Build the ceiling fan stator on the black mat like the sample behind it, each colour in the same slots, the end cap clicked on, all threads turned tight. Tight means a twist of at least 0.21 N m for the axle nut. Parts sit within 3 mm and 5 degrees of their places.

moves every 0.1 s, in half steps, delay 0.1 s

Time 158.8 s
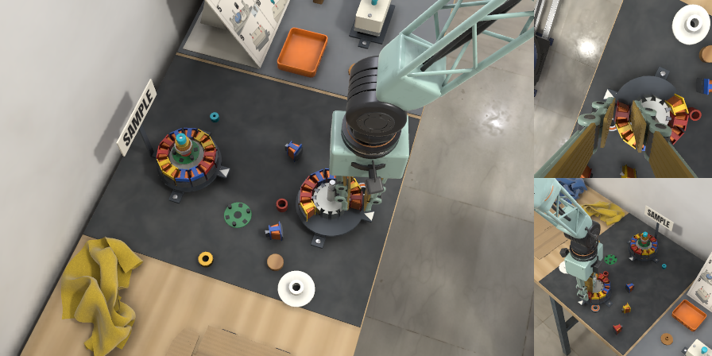C563 R530766370500600500400500508030e598585361

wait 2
R500490500
R500478500
R500462500
R500456500
R502464501
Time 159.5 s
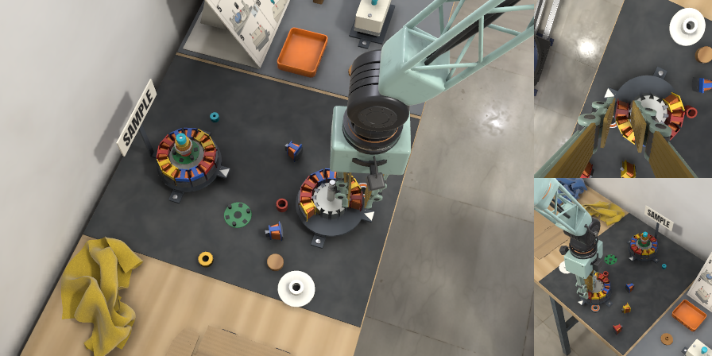C563 R530762370500600500400500508030e600582360

R502478505500502500500
R509492521500510500500
R518498542501518498500
R531500568498528499500
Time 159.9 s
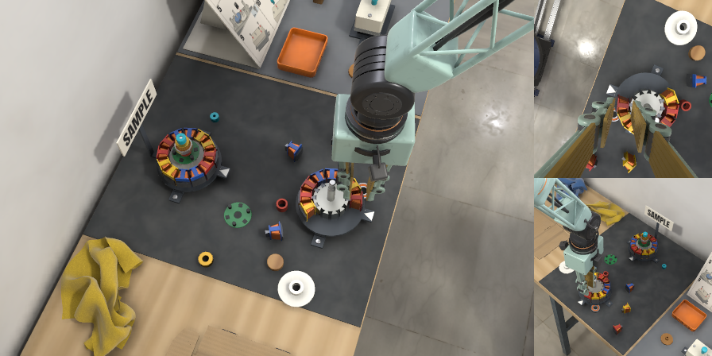C563 R531756372499600500401499511030e604578361

R541502587498536499500
R546506600500542500500
R545514602501542498500
R543528597503540499500
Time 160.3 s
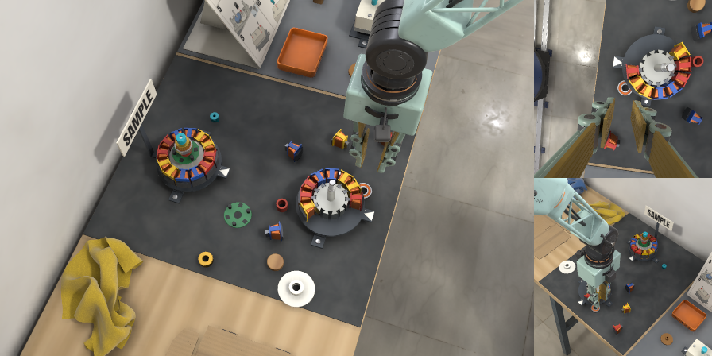C563 R539756390499600499407500536030e607577373

R538540582503534499500
R525540555503524499500
R514530534503514499500
R507514514
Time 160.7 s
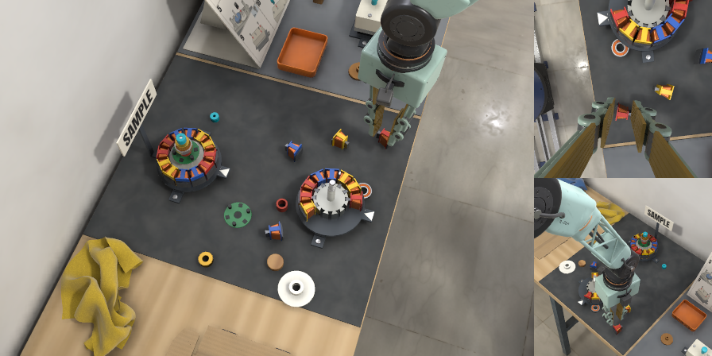C563 R546763407500600499419500558030e608581385

hold
hold
hold
R500508500503500499507
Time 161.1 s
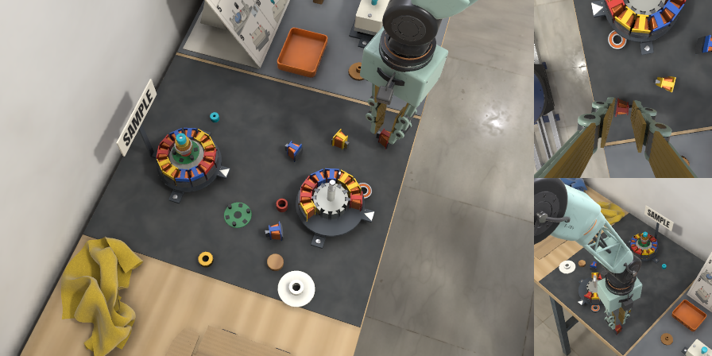C563 R547765409500600500420500560030e607581386

R500516500
R500524500500500500500
R502524501
R499518502
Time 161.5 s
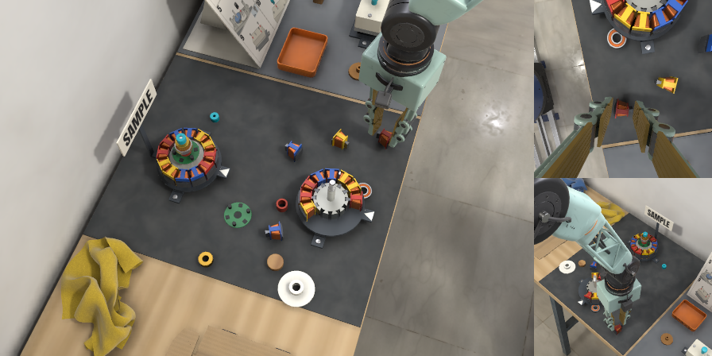C563 R547768409500600500420500560037e606583386

R499510502
R500504500
hold
hold
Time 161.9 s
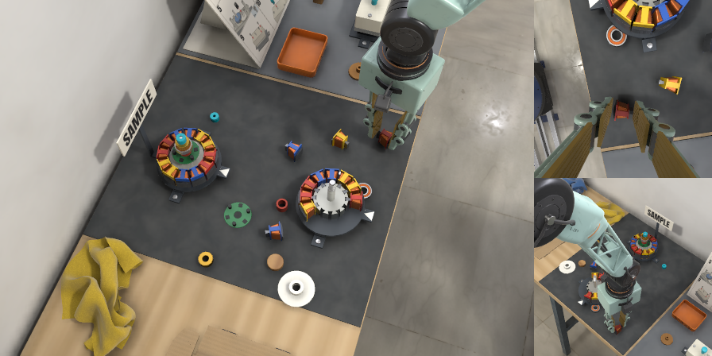C563 R547771409500600500420500560037e604585387

hold
R500500500500500500476
hold
hold
hold
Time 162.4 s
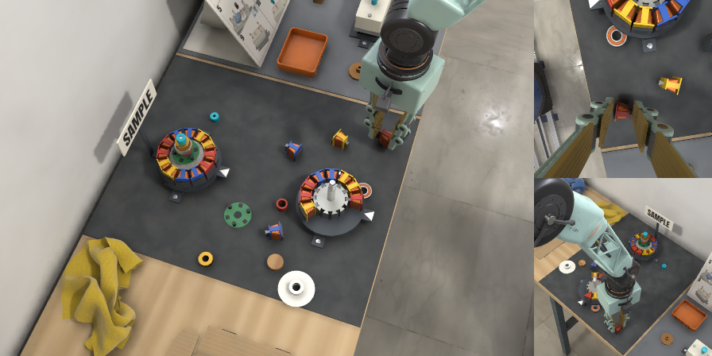C563 R547771409500600500420500560028e604585387

hold
hold
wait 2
R500490500
R499478497
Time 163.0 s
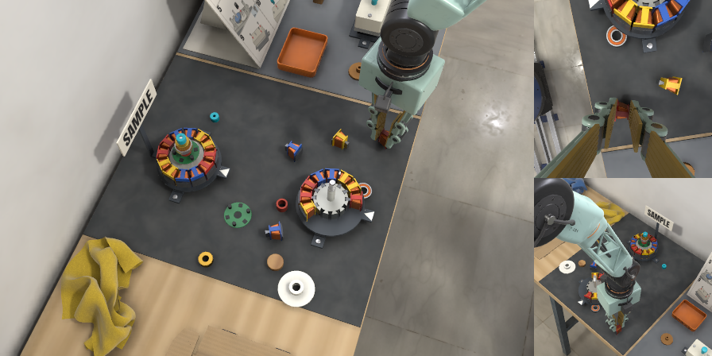C563 R547771409500600500420500560021e604585387

R494460487
R486446471
R475440449501498498500
R465444430
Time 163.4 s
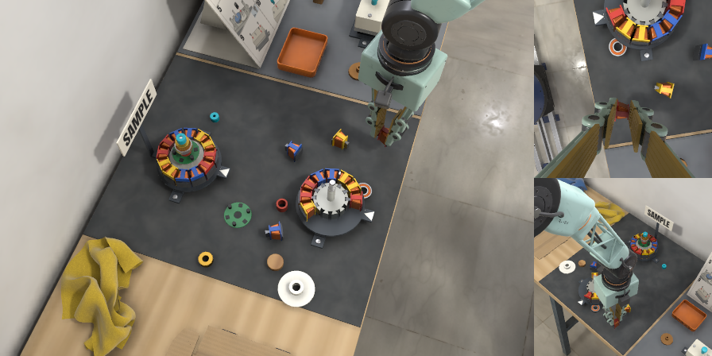C563 R545762405499600500420499560021e608580384

R459464413499498497500
R453480402498496499500
R451492396
R452498399497498501500
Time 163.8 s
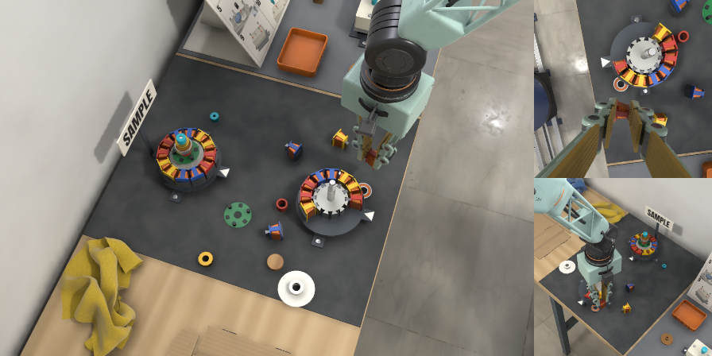C563 R536754386501600502419500558021e607576370

R458500412497498503500
R465502426
R478502448496498500500
R486502471
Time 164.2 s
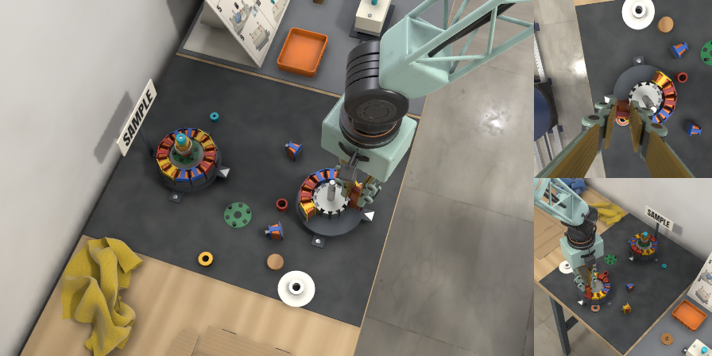C563 R528754368500600502418499557021e603579358

R494502489
hold
R500500500499500502500
R500500500
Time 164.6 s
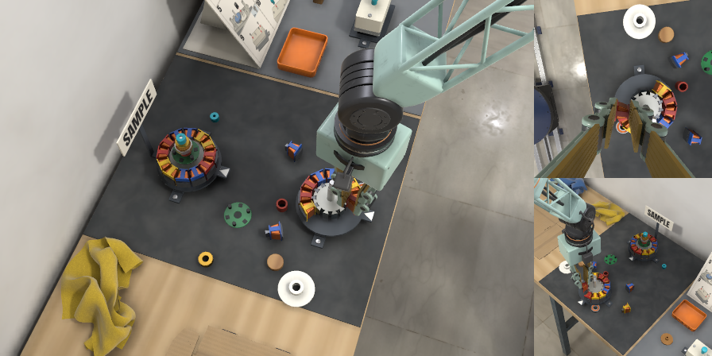C563 R527755365501600500418500557021e602580356

hold
hold
R502504501
R502512501
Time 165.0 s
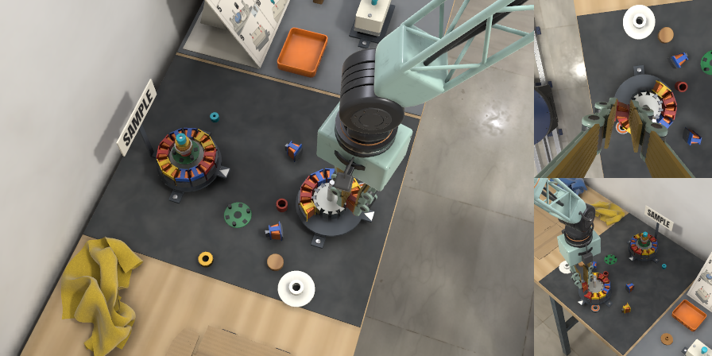C563 R527755365500600500418500557021e602579356

R500520500
R500522500
R500524500
R500526500
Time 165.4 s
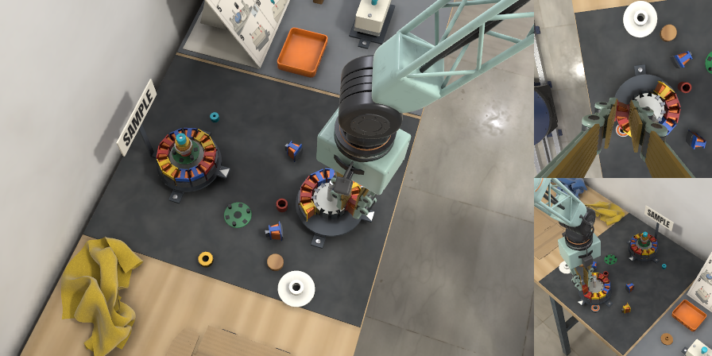C563 R527759365500600500418500557021e600582357

R500526500
R500522500
R500516500
R500512500
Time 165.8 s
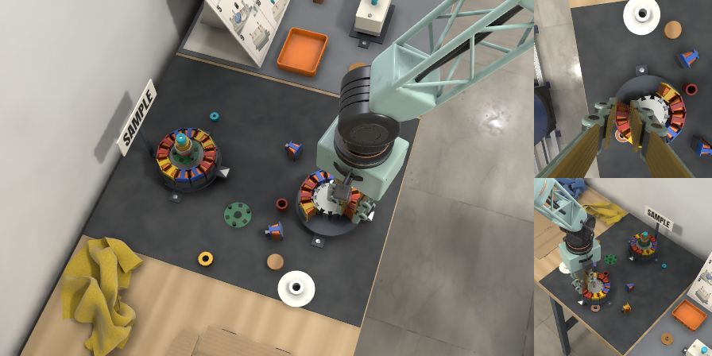C563 R527764365500600500418500557021e597585357

R500508500
R500506500
hold
hold
R500502500500500500510
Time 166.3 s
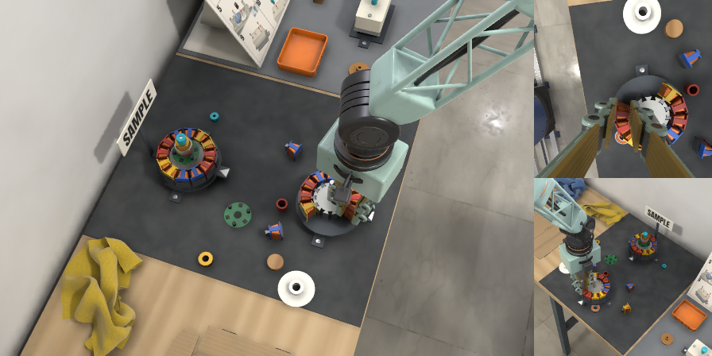C563 R527766365500600500418500557021e596586357

R500502500500500500508
hold
hold
hold
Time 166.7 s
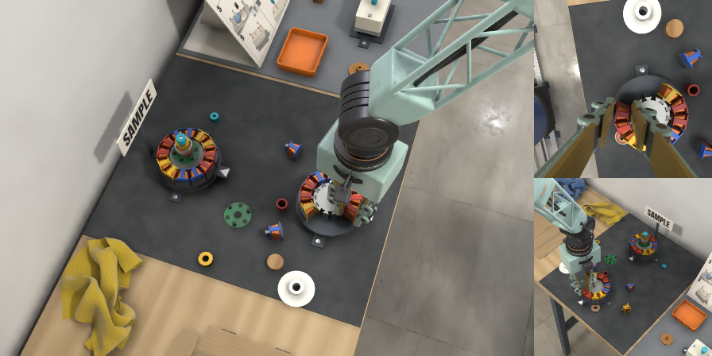C563 R527766365500600500418500557031e596586357

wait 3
R499490502
R500474500
R500450500
R500432500
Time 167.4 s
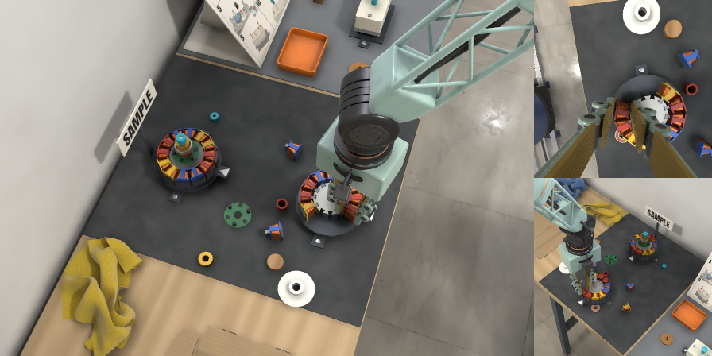C563 R527763365500600500418500557030e597584357

R500428500
R498436499
R490460498499494497500
R478482496499486497500
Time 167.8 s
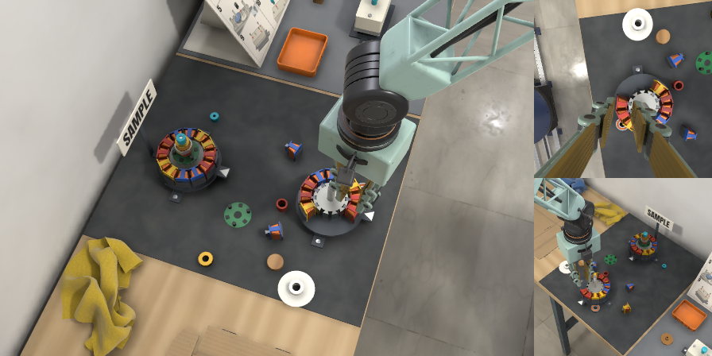C563 R527750365499600501418499557030e605576356

R450500491500470500500
R423512482500456500500
R397532478500442500500
R385556476500434500500
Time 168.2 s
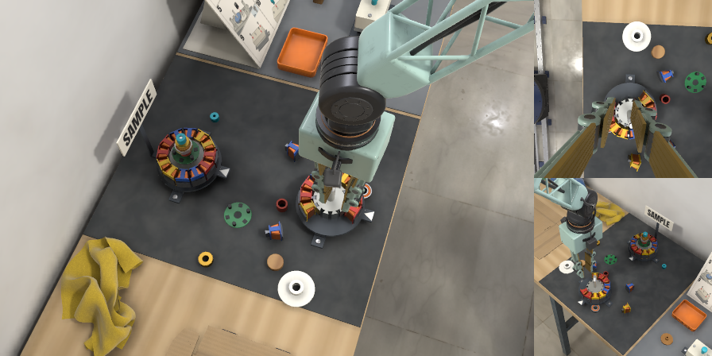C563 R519747363500600500409500543030e601580355

R393572477499438502500
R413576480500448504500
R444560489500466506500
R471538493500482506500
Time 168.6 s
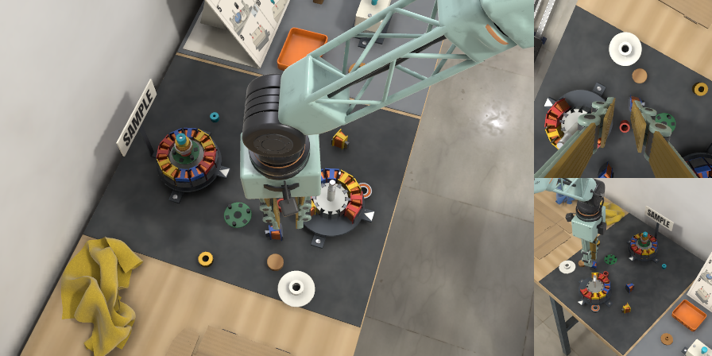C563 R495760358503600500400503494030e584601352

R488516497
hold
hold
hold
